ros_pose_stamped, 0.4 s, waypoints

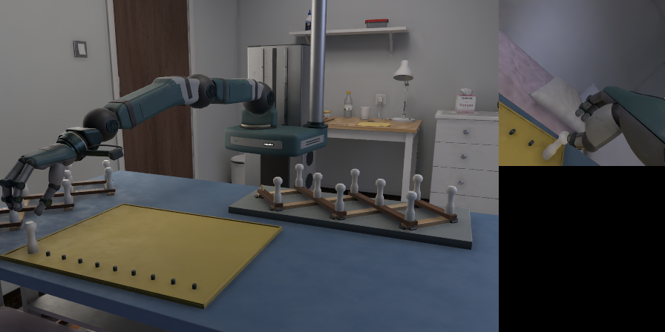R 945 57 879, 46 2 -89, 89 4 46, 33, tips 15 23 124, 24 71 125, 6 71 125. Base. Camera 1348 835 1127, -81 -55 -22, -56 83 -1
pose: {position: {x: 0.9454, y: 0.0575, z: 0.8794}, orientation: {x: 0.670, y: 0.703, z: 0.172, w: 0.164}}
gripper: {position: 0.0326}
thumb: {thumb_x: 0.0152, thumb_y: 0.0232, thumb_z: 0.1241}
index: {index_x: 0.0236, index_y: 0.0706, index_z: 0.1250}
middle: {middle_x: 0.0061, middle_y: 0.0711, middle_z: 0.1252}
base: {forward: 0.0000, left: 0.0000, turn_left: 0.000}

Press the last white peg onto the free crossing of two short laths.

pose: {position: {x: 0.9446, y: 0.0570, z: 0.8535}, orientation: {x: 0.670, y: 0.703, z: 0.172, w: 0.165}}
gripper: {position: 0.0331}
thumb: {thumb_x: 0.0151, thumb_y: 0.0232, thumb_z: 0.1236}
index: {index_x: 0.0236, index_y: 0.0704, index_z: 0.1254}
middle: {middle_x: 0.0060, middle_y: 0.0706, middle_z: 0.1249}
base: {forward: 0.0002, left: 0.0000, turn_left: 0.000}
